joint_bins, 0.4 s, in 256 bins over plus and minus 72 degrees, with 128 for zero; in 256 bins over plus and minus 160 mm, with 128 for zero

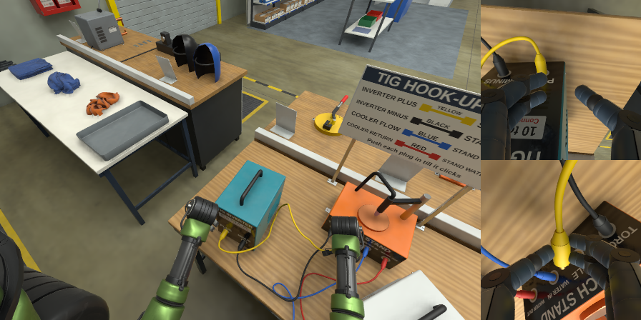R joints 5 1 93 -25 -105 -24, 499 -326 102, 41 -18 -89, 87 38 32, 14, tips 0 -15 144, 12 16 146, -12 15 146. L joints -7 -7 112 -31 -81 -109, 486 208 174, 17 -14 -98, 49 87 -4, 32, tips 0 25 145, 12 -24 147, -12 -24 147. Torso joints 834. Base. Camera 111 13 978, 66 11 -74, 17 -99 0

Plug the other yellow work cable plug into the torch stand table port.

129 133 116 112 141 88 1 128 128 128 128 128 128 128 128 128 128 128 128 128 128 128 65 128 128 128 128 128 128 128 128 128 128 128 128 128
